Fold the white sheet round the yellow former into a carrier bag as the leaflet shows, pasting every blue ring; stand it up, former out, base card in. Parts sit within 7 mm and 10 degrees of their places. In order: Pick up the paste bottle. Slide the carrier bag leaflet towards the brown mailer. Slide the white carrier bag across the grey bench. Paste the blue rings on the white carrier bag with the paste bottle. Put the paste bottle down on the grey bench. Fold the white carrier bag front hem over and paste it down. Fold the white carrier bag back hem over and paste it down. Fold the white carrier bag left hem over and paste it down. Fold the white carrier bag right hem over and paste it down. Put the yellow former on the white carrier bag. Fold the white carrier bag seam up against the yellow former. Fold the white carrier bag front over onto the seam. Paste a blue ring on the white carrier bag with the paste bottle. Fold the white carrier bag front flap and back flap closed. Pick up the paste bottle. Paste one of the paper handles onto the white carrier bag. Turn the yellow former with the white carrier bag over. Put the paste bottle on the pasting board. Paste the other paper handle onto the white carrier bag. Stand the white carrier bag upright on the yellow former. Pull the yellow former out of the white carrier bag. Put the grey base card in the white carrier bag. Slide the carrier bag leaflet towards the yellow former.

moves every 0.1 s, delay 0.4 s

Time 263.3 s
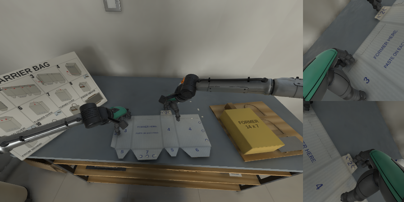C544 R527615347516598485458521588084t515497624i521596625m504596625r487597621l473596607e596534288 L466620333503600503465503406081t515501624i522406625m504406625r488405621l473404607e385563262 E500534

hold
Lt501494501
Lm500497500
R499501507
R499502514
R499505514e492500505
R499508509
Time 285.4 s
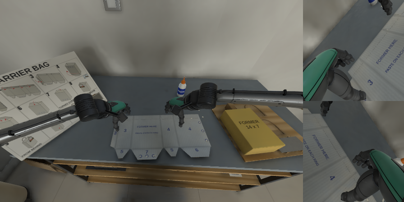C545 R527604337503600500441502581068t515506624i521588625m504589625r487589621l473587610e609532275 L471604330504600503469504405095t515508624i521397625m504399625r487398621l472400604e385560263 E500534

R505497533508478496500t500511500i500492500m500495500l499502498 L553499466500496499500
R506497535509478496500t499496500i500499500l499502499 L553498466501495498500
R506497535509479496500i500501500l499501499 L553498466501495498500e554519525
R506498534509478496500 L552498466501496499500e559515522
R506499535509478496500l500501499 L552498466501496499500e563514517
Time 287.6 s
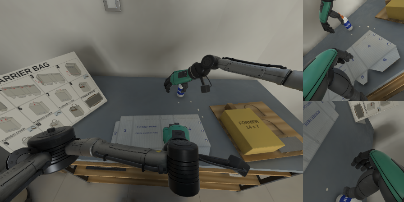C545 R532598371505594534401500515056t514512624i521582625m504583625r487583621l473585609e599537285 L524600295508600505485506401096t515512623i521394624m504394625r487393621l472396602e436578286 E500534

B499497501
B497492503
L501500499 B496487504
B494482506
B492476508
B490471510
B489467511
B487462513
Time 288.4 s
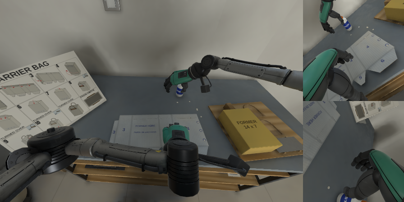C545 R532598371505594534401500515056t514512624i521582625m504583625r487583621l473585609e598537285 L524600295508600505485506401096t515512623i521394624m504394625r487393621l472396602e435578286 E500534

B486458514
B485455515
B484452516
B483449518
B483447518
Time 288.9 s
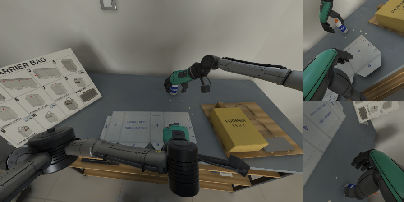C545 R532598371505594534401500515056t514512624i521582625m504583625r487583621l473585609e599537285 L524600295508600505485506401096t515512623i521394624m504394625r487393621l472396602e436578286 E500534

B483446518
B482445518
B482445519
B482445519
R500499500 B482446518
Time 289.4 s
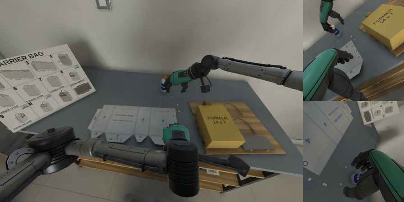C544 R532598371505594534401500515056t514512624i521582625m504583625r487583621l473585609e599537285 L524600295508600505485506401096t515512623i521394624m504394625r487393621l472396602e436578286 E500534

B483448517
B484450517
B484453516
B485456515
B487460514
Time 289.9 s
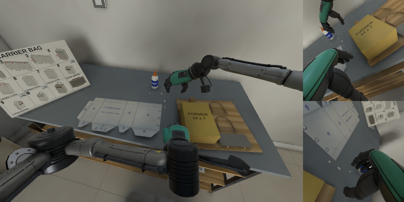C544 R532598371505594534401500515056t514512624i521582625m504583625r487583621l473585609e596537286 L524600295507600505485507401096t515512623i521394624m504394625r487393621l472396602e433578287 E500534

B488463513
B489468511
B491473509
B492478507
B494483506
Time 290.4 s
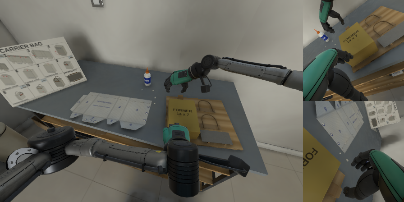C544 R532598371505594534401500515056t514512624i521582625m504583625r487583621l473585609e598537285 L524600295507600505485506401096t515512623i521394624m504394625r487393621l472396602e435578286 E500534

B496488504
B498494502
hold
hold
hold
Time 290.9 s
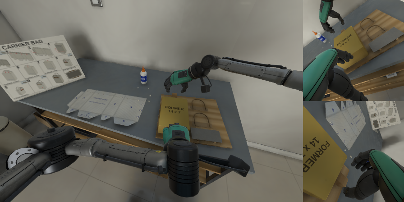C544 R532598371505594534401500515056t514512624i521582625m504583625r487583621l473585609e598537285 L523600295507600505485507401096t515512623i521394624m504394625r487393621l472396602e435578286 E500534

hold
hold
hold
hold
hold
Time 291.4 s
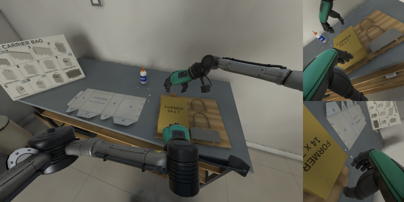C545 R532598371505594534401500515056t514512624i521582625m504583625r487583621l473585609e599537285 L524600295508600505485506401096t515512623i521394624m504394625r487393621l472396602e435578286 E500534

hold
R500500498 L498499498
R499500497500501500500 L497499497
R499500497 L497499497
hold
hold
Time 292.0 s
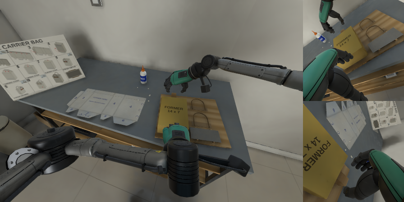C545 R532598371505594534401500515056t514512624i521582625m504583625r487583621l472585609e599537285 L524600295508600505485506401096t515512623i521394624m504394625r487393621l472396602e435578286 E500534

hold
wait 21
R502518508 L501511504501501500500
R504534516 L501522509
R503533514 L500527511
R501521508 L500525512500501499500
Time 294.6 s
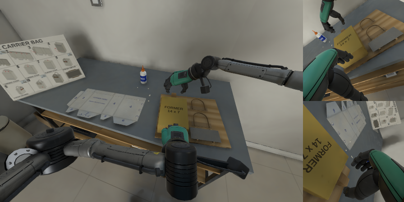C545 R532598370505594534401500516056t514512624i521582625m504583625r487583621l473585609e599537285 L523600294508600505485506401096t515512623i521394624m504394625r487393621l472396602e435578285 E500534

R500514504 L501515511
R501512503 L501505511
R501508502 L501500507
hold
hold
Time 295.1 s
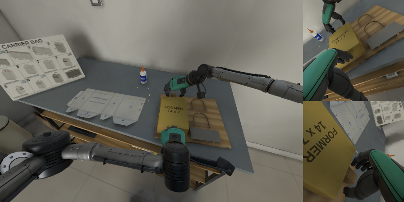C545 R533611375505594533401500516056t514512624i521582625m504583625r487583621l473585609e594545288 L523611300508599506483507402096t515512623i521394624m504394625r487393621l472396602e431580283 E500534

Rt501503500i500497500m500497500r500497500l500496500 L500499500
Rt501505500i500495500m500495500r500495500l500494500
Ri500495500m500495500r500495500l500494500
Rt500504500i500495500m500495500r500495500l500494500 Lm500498499
Rt500504500i500495500m500495500r500495500l500494500
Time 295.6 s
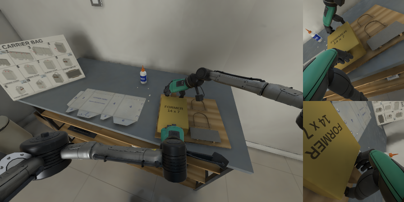C544 R534614376505594534401500516055t515512624i521582625m504582625r487582621l473584609e593546288 L523611302508599506483507402096t515512623i521394624m504395626r487393621l472396602e431580283 E500534

Rt500504500i500495500m500495500r500495500l500494500
Rt500504500i500495500m500495500r500495500l500495500 Lm500497500
Rt500504500i500495500m500495500r500495500l500495500
Rt500504500i500495500m500495500r500495500l500495500
Rt500504500i500495500m500495500r500495500l500495500
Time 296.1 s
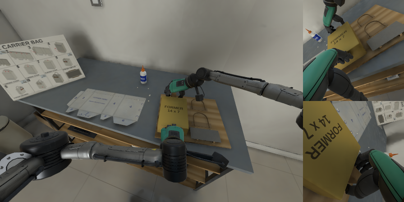C544 R534614376506594534401500516038t515519624i521573625m504573625r487573622l472573609e593546288 L523611302508599506483507402096t515512623i521394624m504395625r487393621l472396602e431580283 E500534

Rt500505500i500500499m500494500r500495500l500495500
Rt500505500i500501500m500494500r500495500l500495500
Rt500505500m500499499r500495500l500495500
Rt500511497i500494499m500496498r500498500l500499500
Rt502522493i500487497m500493497r501497499 Lm500500499
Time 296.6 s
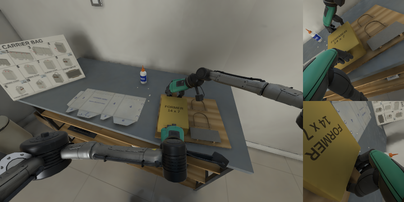C545 R534614376505594534401500516027t515525624i521567625m504566626r487566622l472565609e593546288 L524611302508599506483507402096t515512623i521394624m504393625r487393621l472396602e431580283 E500534

Rt503530488i499484495m500490496r501494498
hold
Rt503530488i499485495m501488496l500499500
Rt503529489 Lm500499500
hold
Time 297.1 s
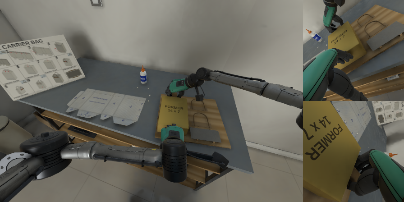C545 R534614376505594534401500516022t515528624i521565625m505565626r487564622l472562609e593546288 L523611302508599506483507402096t515512623i521394624m504393625r487393621l472396602e431580283 E500534

hold
L501500503
L501500507e501496503
L501500509m500498500e501495504
L501500509
L501501507m500493499
Lm500490498
L500500504m500488498
Lm501486497
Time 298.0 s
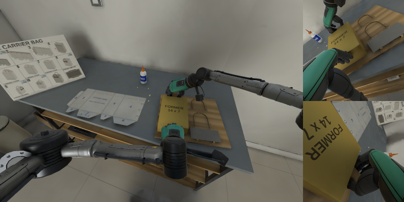C545 R534614377506594534401500516022t515528624i520565625m504565626r487564622l472562609e593546288 L524611304508599506483508402096t515512623i521394624m504401627r487393622l472396602e431579284 E500534

Lm501485497
Lm501484496
Lm500483496
Lm500482495r500499500
Lm500481495
Lm500481495
Lm500481494
Lm500481494r500501500
Lm500481494
